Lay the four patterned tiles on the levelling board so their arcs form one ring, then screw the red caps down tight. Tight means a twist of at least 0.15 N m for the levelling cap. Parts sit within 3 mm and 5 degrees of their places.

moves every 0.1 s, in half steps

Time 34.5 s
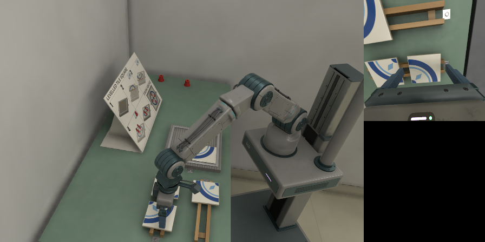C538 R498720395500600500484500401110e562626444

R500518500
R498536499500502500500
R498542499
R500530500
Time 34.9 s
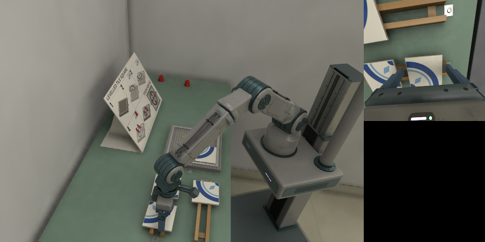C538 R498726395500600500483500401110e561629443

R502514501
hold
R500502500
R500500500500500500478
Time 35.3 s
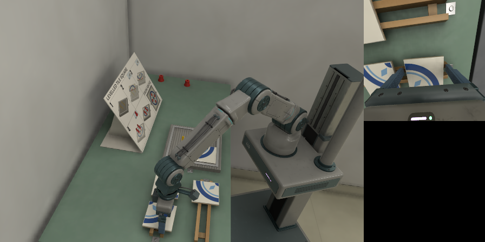C538 R498728395500600500483500401110e561629442

hold
hold
hold
hold
hold
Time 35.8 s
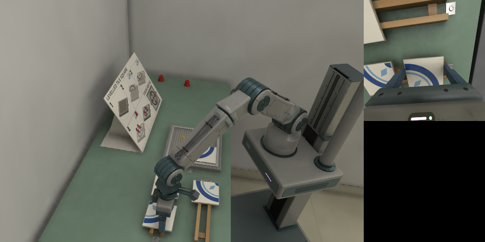C538 R498728395500600500483500401099e561629442

R499468502
R501438504500498500500
R509418524500490500500
R520420548500480500500
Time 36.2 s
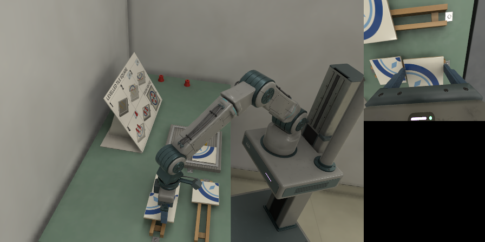C538 R499715398500600500488500401099e563624446

R531446575500470500500
R540478592502462501500
R542498599502458501500
R541502601501458498500
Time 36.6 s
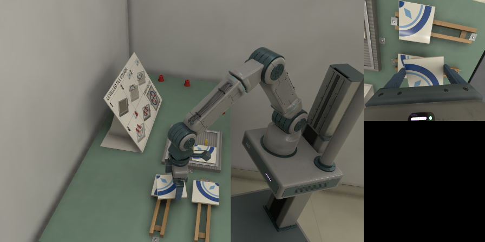C538 R507711417500600500517500401099e571610459

R543502602501458498500
R541504601502458501500
R543502602502458501500
R543502602501458498500
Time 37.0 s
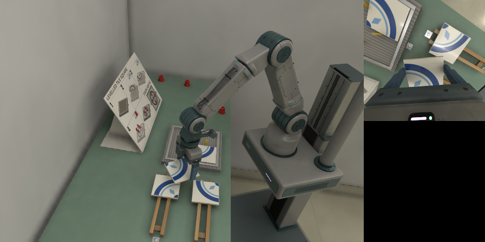C538 R516712439500600500547500412099e578601472

R541502601501458498500
R541504601500458500500
R542504599500458500500
R543502602502458501500
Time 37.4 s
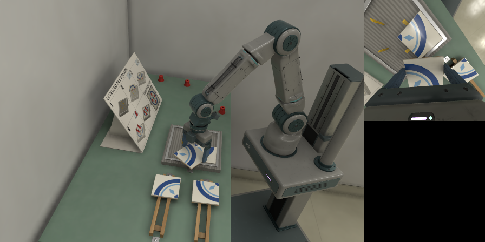C538 R525713461500600500572500430099e586596483

R541502601502458501500
R542502599500456500500
R542504599500456500500
R543504602502458501500
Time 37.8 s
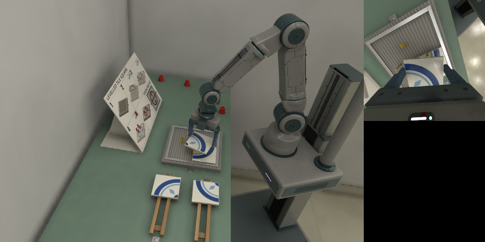C538 R534714483500600499590500457099e595592490

R543502602503458499500
R541502597503458499500
R532502577500466500500
R522502555500476500500
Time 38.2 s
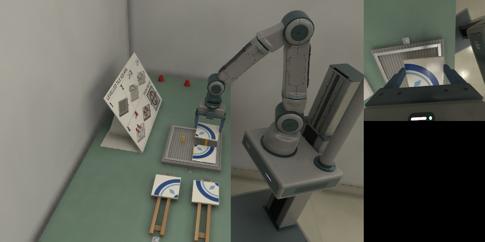C538 R542714501500600500598500482099e601591495

R512500529
hold
hold
hold
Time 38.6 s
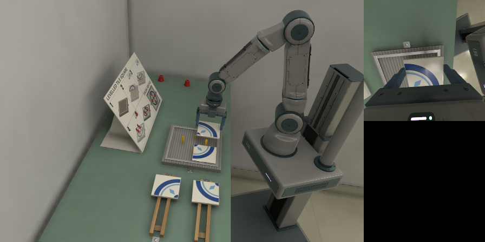C538 R543714504500600500599500485099e602591495

R496520499500498500500
R494540498
R496546499
R499538497
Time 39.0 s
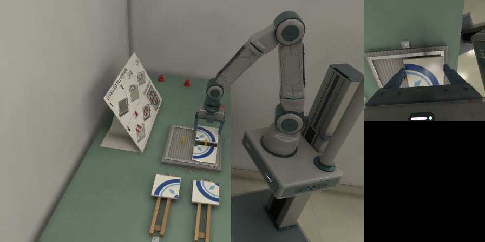C538 R542722503500600500599500486099e595592497

R497526497
R493518496
R495514496
R499510497
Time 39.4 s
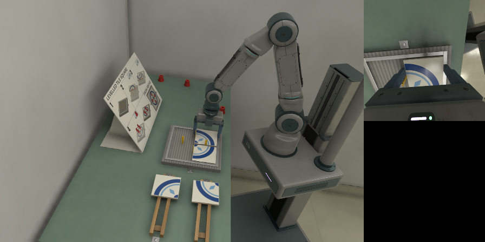C538 R541726503500600500599500486099e590594498

R499508497
R499508497
hold
hold
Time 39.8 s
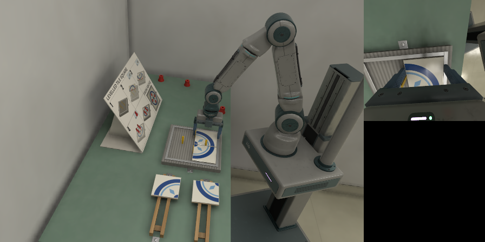C538 R541727503501600500599499486099e589595498

hold
R500504500499500502511
hold
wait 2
R499502497
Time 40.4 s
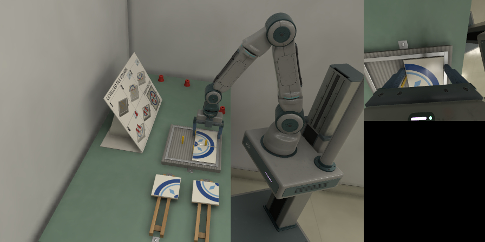C538 R541727503501600500599499486110e589595498

hold
R501486498
R501456498
R499428489501508503500
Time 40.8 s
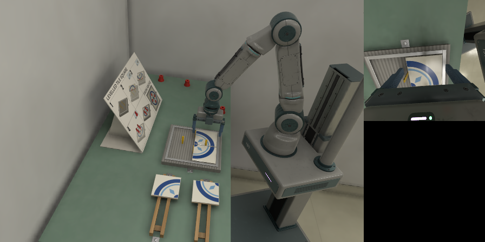C538 R541721502500600500599500486110e593593498

R496418467500518500500
R491436436500534500500
R487470410500550500500
R484494392498558499500
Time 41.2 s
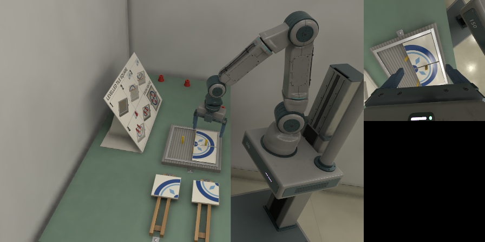C538 R539711487500600501591500458110e603590492

R483500388498560499500
R485500388498562499500
R485500388500562500500
R483502388500562500500
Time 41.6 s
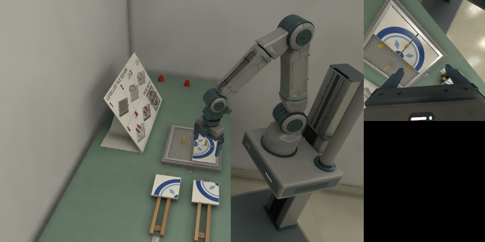C538 R536711463500600501563501423110e597592487

R483502388497562501500
R485500388497562501500
R485502390498562499500
R485510390498560499500
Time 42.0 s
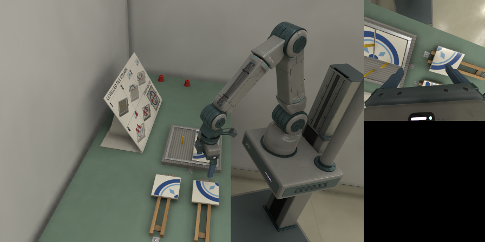C538 R533711439500600501523500403110e590595478

R484522392498560499500
R488532412499550502500
R492540445499530502500
R497534478497514501500
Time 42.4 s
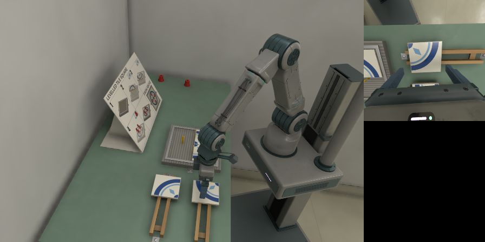C538 R531718423500600501493501400110e582601466

R497516495498506499500
R500504500
hold
hold
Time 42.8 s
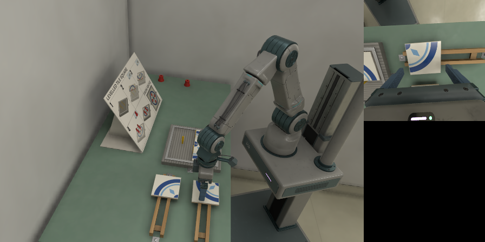C538 R531720423500600500491500400110e581602465

R500518500
R501536498500502500500
R501540498
R502530501
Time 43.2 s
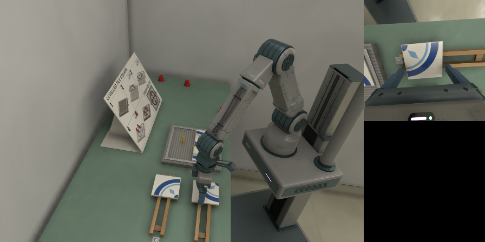C538 R531726423500600500490500401110e578604463

R501516503
hold
R500500500
R500500500500500500478
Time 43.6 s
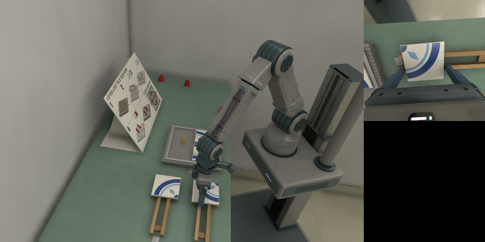C538 R531728423500600500490500400110e577605462

hold
hold
hold
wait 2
R500468500
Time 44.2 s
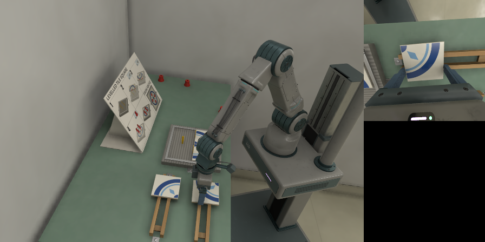C538 R531727423500600500490500400099e577605462

R499438504
R490420524
R480422548500502500500
R466450573
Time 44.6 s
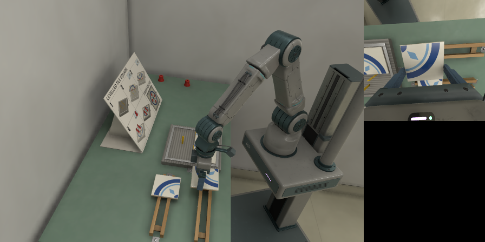C538 R528711430500600500490500401099e584599469

R460484592500502500500
R456504599
R455508601500502500500
R457508602
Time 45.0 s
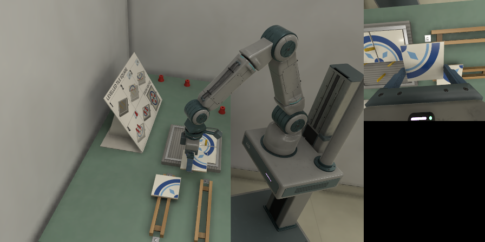C538 R518712451500600500488500401099e582598477

R458508600502502501500
R456508597502502501500
R457508595500504500500
R466506580
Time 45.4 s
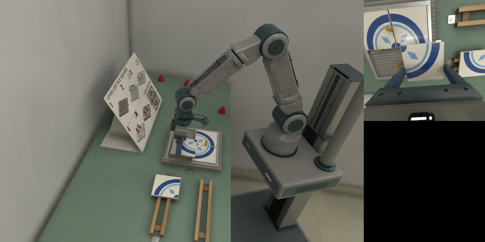C538 R509714471500600500486500401099e577600483

R478504556
R488500525
R496498507
hold
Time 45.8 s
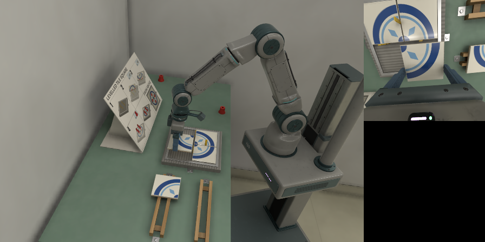C538 R507714477500600500486500401099e575601486

R502498501
R500502500
R500520500e487508506
R502538501
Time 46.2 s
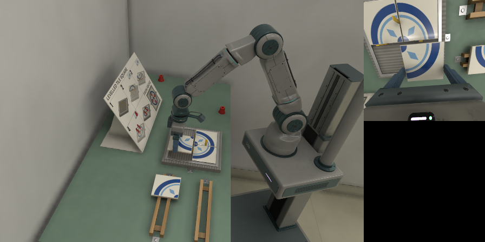C538 R507718477500600500486500401099e574601486

R503544503
R501536503
R505526504
R507518504
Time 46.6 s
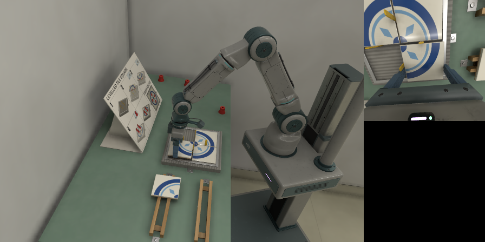C538 R508725477500600500486500401099e570604486

R505514504
R503512503
R501510503
R502508501
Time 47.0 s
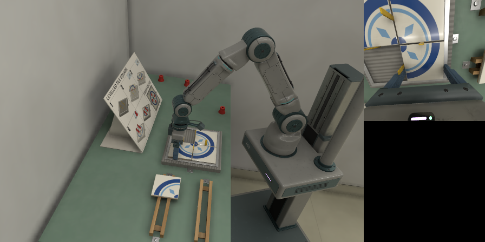C538 R508727477500600500486500401099e569605486

hold
hold
R501502503503500499511
hold
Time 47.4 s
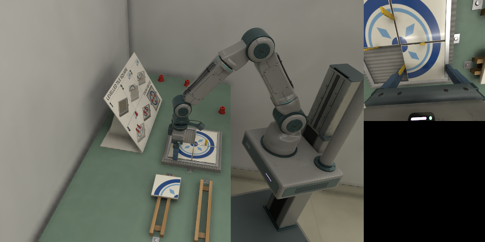C538 R508728478500600500486500401110e568605486

R501502498
R501502498500500500500
R501498498
R501472498
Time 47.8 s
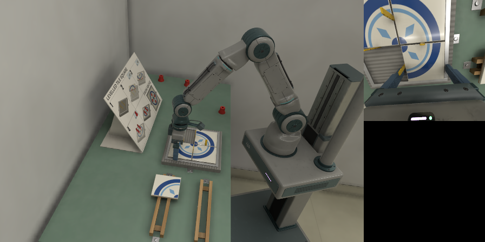C538 R508727478500600500486500401110e568605486

R499442496
R495422484
R489422463
R481450433500498500500
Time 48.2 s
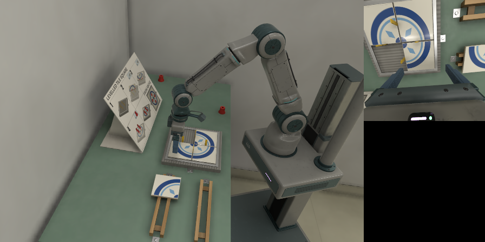C538 R506711472500600500486500401110e576601485

R474482410
R469498400
R468502397500498500500
R469502398
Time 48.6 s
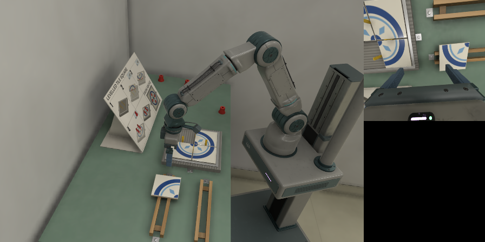C538 R500711450500600500488500401110e571604477

R469506398500498500500
R470518402
R474530410500498500500
R482538438
